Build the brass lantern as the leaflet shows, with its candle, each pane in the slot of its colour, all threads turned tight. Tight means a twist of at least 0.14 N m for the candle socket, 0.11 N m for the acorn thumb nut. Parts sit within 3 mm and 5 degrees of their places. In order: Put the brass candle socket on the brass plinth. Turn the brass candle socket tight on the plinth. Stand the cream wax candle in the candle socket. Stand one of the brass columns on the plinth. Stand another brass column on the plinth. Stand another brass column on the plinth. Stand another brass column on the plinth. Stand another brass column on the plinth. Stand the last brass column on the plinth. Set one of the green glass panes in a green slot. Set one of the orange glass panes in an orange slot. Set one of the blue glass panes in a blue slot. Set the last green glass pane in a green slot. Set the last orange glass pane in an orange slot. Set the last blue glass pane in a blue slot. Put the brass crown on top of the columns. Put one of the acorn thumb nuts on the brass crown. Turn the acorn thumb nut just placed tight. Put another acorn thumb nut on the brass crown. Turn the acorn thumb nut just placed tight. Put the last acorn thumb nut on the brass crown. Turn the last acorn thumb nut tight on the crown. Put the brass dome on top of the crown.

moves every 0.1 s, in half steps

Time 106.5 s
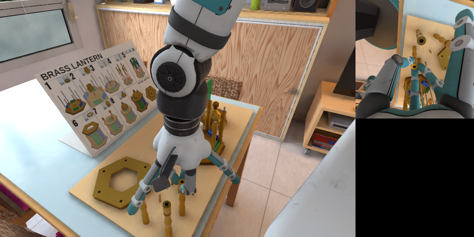C535 R501587317500600500470500595009t500486646i606466635m507510646r493510647l395466636e548435298

R503446499t500516491i494502504l506502504
R503414499i494502504l506502504
R504390500i494502504l507502504
R504376502i493502504l507502504
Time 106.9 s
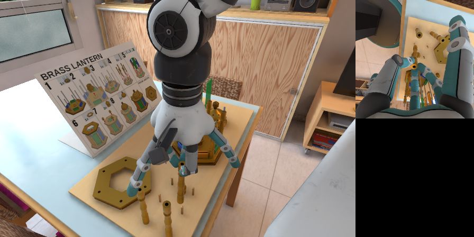C535 R501570317499600500470500595009t500486647i599468640m507510646r493510647l402468641e563430292

R502374508
R503378520499496497500t500516490l505502503
R504402550499492497500i497501502m492489492
R507440591500490500500
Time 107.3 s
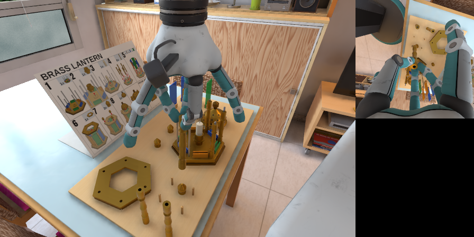C535 R502546322499600500467500594009t500486647i593470644m507510646r493510647l409470644e580429285

R511474618500490500500
R512492628501488498500
R511500629501488498500i501500499r508486490
R513500630501488498500
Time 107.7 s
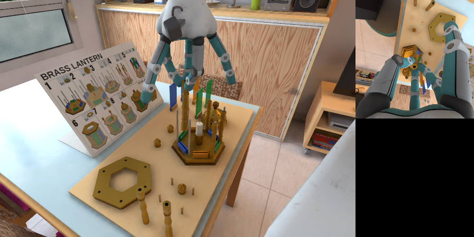C535 R504542348500600499459501591009t500486646i591470645m507510646r493510647l410471645e572429291

R513500630503488499500
R514500629503488499500i498500501
R513500626502488501500
R513500623502490501500
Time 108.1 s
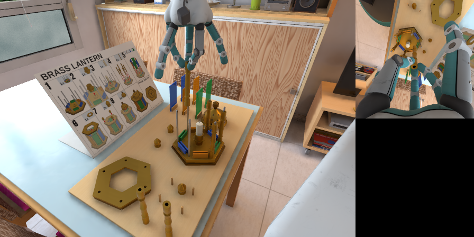C535 R506542372500600499452501588009t500486647i591470644m507510646r493510647l410471645e562432305

R512504600503492499500
R508512564
R504512530
hold
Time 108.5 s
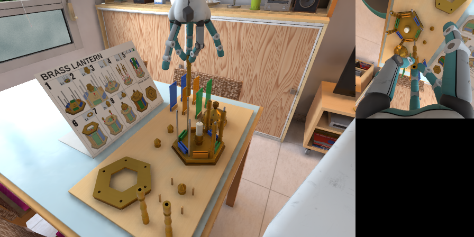C535 R507544390500600499448501586009t500486647i590470645m507510646r493510647l410471645e558436315

hold
R502498501
hold
hold
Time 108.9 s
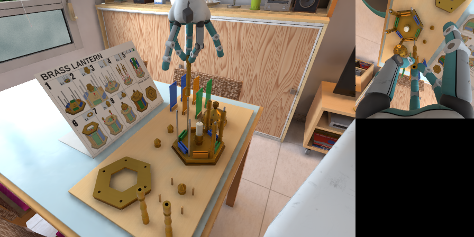C535 R507545390500600500448500586009t500486647i590470645m507510646r493510647l410471645e558436315

hold
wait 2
R503500499
R503504499500498500500
R503506499
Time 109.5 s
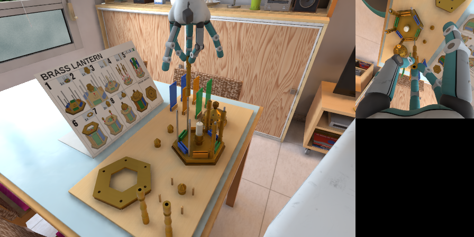C535 R507545391500600500448500585009t500486647i590470645m507510646r493510647l410471645e558436315

R503508499
R503508499
R503508499
R503508499
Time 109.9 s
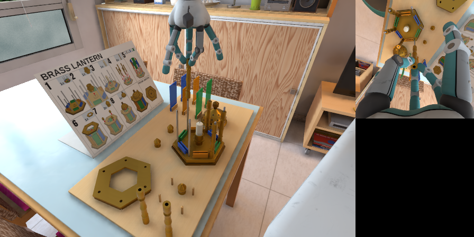C535 R507547391500600500447500585009t500486647i590470645m507510646r493510647l410471645e557436316

hold
R503500499
hold
hold
R499500502
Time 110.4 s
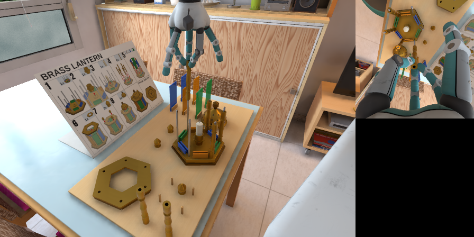C535 R507548391500600500448500585009t500486647i590470645m507510646r493510647l410471645e557437316

R497500505
R496502507498500499500
R496504507
R498510504
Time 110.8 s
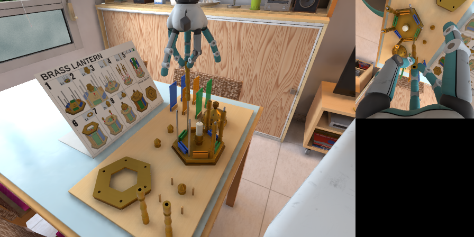C535 R506549392501600499448501585009t500487646i590470645m507510646r492510647l410471645e556438318

R502512501
R503506499
R503500499
hold
hold
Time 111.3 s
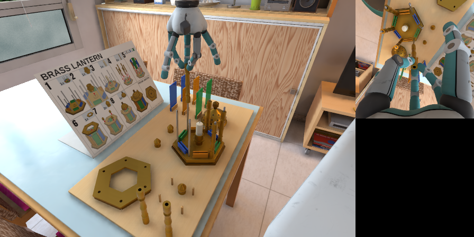C535 R506551392501600499448501585009t500487646i590470645m507510646r492510647l410471645e555438319

R506510494
R508524490
R508544490
R505560496
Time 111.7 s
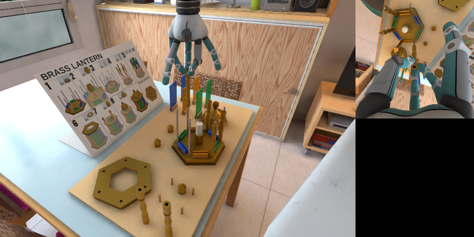C535 R507556391501600499448501585009t500487646i590470645m507510646r492510647l410471645e555439320

R504568497
R501568498
R501568498
R503566499
